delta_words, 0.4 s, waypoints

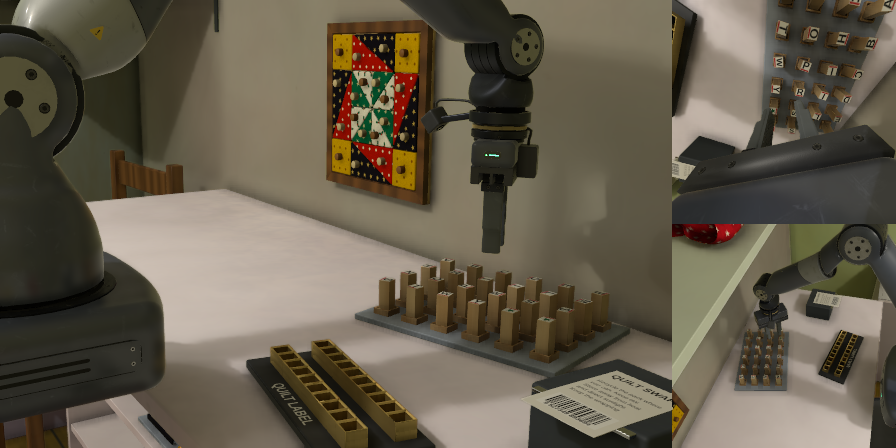R 189 221 932, 0 100 0, 30 1 95, 32. Base. Camera 351, 0 21 98, 100 -1 0

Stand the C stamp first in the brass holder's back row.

R right 31 down 13 away 123 cw 25 B500500500
